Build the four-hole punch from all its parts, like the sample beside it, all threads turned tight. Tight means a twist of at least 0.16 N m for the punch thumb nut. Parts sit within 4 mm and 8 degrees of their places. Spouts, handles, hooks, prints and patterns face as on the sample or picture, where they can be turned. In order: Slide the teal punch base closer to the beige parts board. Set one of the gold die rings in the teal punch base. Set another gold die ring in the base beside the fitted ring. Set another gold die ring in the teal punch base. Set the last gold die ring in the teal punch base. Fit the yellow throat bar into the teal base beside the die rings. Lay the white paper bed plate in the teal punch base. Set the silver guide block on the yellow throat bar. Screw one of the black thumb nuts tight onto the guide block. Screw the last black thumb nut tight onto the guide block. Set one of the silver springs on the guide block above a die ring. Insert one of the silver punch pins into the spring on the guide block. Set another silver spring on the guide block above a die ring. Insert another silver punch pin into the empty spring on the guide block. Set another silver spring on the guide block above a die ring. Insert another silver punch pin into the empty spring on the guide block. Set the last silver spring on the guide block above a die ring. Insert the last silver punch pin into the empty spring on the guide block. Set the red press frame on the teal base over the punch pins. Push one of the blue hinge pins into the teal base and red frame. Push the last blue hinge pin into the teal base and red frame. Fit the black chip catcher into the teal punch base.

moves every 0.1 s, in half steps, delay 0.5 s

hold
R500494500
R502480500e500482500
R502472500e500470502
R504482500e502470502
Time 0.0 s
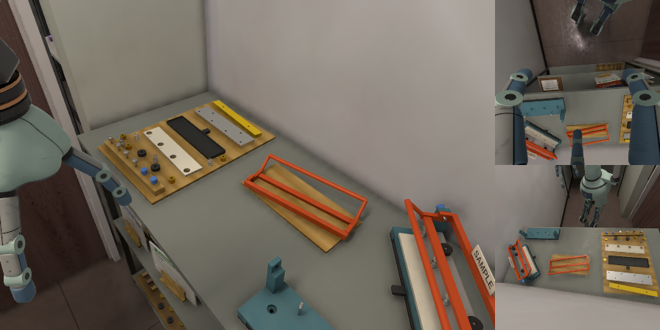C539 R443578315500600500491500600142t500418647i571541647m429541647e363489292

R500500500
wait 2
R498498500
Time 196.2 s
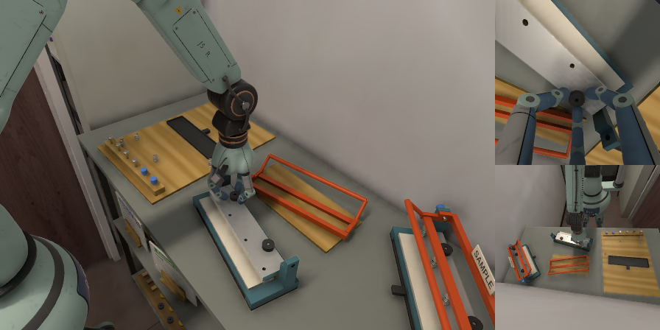C539 R493639391502600499428502570029t500477646i519511646m480511646e447506365

R500500498500478500500i497498500m499500500
R500500500i496498500
Ri499499500m500501499
Rt500504499i496498498m507496497
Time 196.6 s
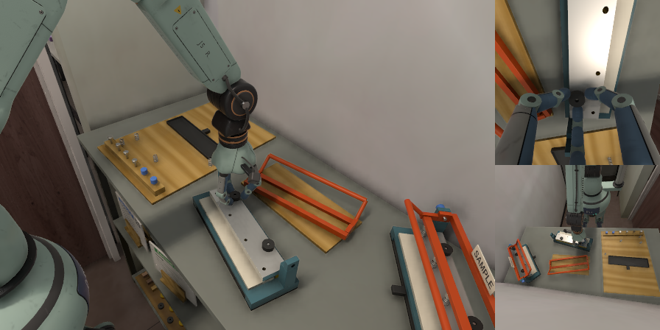C539 R493639391501600498400501493025t500479646i518510646m482510646e447506365

Rt500508497i491495495m513493495
Rt500511496i487492493m516491493
R500500500500508500500t500506497i491495495m511494495
R500500500502546500500t500505498
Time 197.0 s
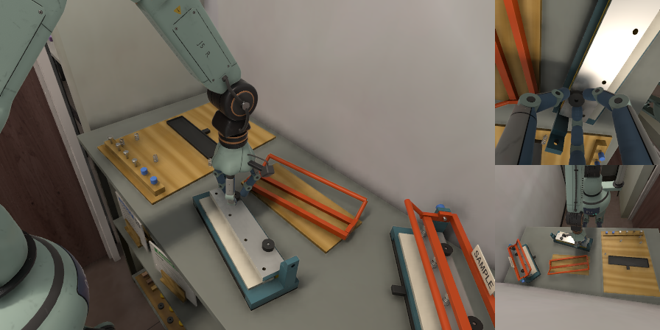C539 R493639391501600499406501465024t500478646i515509647m482510647e447506365

R500500500502588498500
R500500502502608498500t500506498
R502500502502608500500t500507497i490495495m512493494
R502500500502608500500t500509496i488494494m513492493
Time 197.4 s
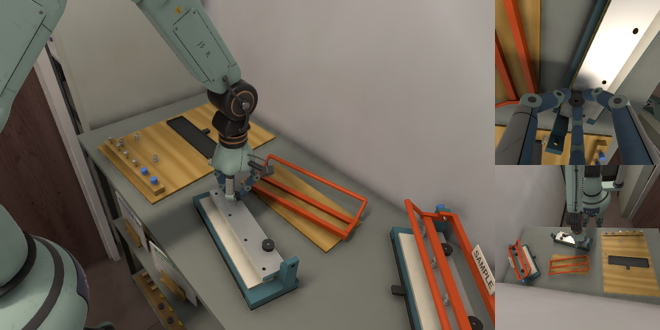C539 R493639391501600499406501466020t500480646i515508646m485509646e447506365

R502500500502610498500i487493493
R500500500502610498500
R500500500502610500500m514491493
R502500500502610500500
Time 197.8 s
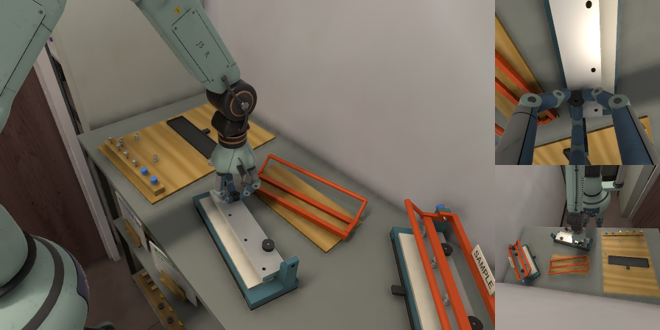C539 R493639391502600499404502530020t500480646i515508646m485509646e447506365

R502500498502612500500
R500500498502612500500
R500500498502608500500
R500500498502610498500
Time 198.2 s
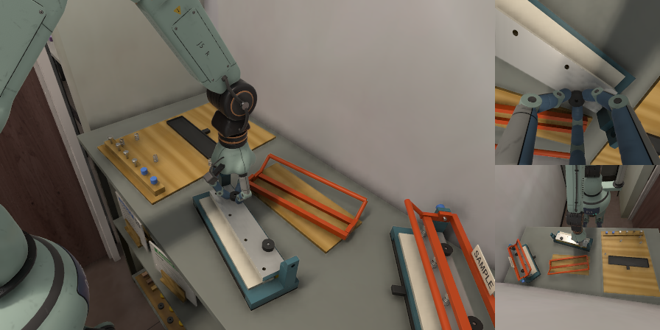C539 R493639392502600499457502590020t500480645i514508646m485509646e447506365

R500500498502610498500
R500500498502612500500
R500500498502610500500
R498500498502612500500
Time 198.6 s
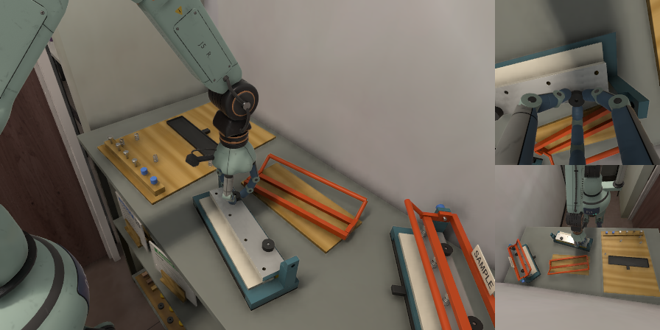C539 R493639392501600499539500592020t500480645i514508646m485509647e447506365

R498500498502612498500
R498500498502612498500
R498500500502610498500
R498500500502610500500
